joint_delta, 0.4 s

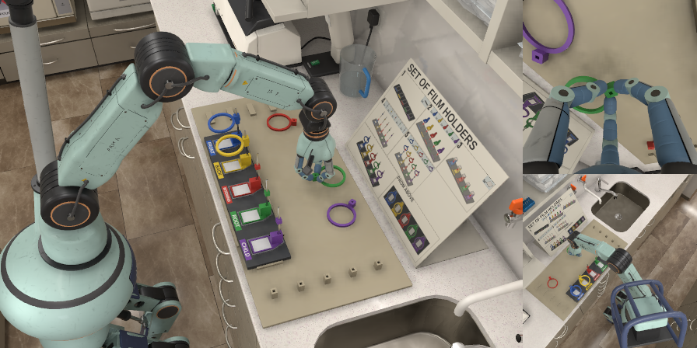R joints 1 26 87 1 54 -118, 540 -7 57, 7 1 -100, -44 90 -2, 13, tips 0 -13 146, 12 7 146, -14 9 146. Torso joints 225. Base. Camera 145 -868 1086, 19 65 -74, 96 -29 -1

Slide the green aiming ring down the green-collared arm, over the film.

R532467494503560793487t500508496i491495495m510493495 B500500500
